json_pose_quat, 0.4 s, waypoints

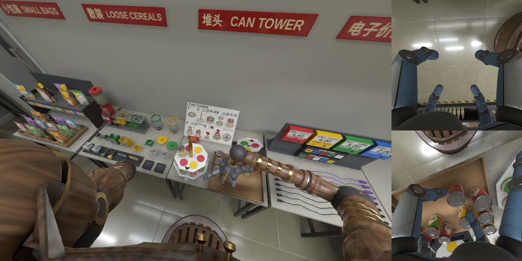R 467 -103 110, 0 0 -100, 93 38 0, 73, tips 0 -46 179, 146 0 158, 0 46 179, -146 0 158. L 79 782 27, 0 0 -100, 64 -77 0, 120, tips 0 70 179, 69 0 179, 0 -69 179, -69 0 179. Base. Camera 110 19 934, 63 15 -76, 23 -97 0
{"right": {"position": [0.467, -0.103, 0.110], "rotation": [0.000, 0.559, 0.829, 0.002], "gripper": 0.073, "thumb": [0.000, -0.046, 0.179], "index": [0.146, 0.000, 0.158], "middle": [0.000, 0.046, 0.179], "ring": [-0.146, 0.000, 0.158]}, "left": {"position": [0.079, 0.782, 0.027], "rotation": [0.002, 0.940, 0.342, -0.002], "gripper": 0.120, "thumb": [0.000, 0.070, 0.179], "index": [0.069, 0.000, 0.179], "middle": [0.000, -0.069, 0.179], "ring": [-0.069, 0.000, 0.179]}, "base": [0.000, 0.000, 0.000]}

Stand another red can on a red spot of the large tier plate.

{"right": {"position": [0.466, -0.104, 0.102], "rotation": [0.001, 0.558, 0.830, 0.000], "gripper": 0.070, "thumb": [0.000, -0.044, 0.179], "index": [0.145, 0.000, 0.159], "middle": [0.000, 0.043, 0.179], "ring": [-0.145, 0.000, 0.159]}, "left": {"position": [0.080, 0.782, 0.026], "gripper": 0.121, "index": [0.070, 0.000, 0.179], "middle": [0.000, -0.070, 0.179], "ring": [-0.070, 0.000, 0.179]}}
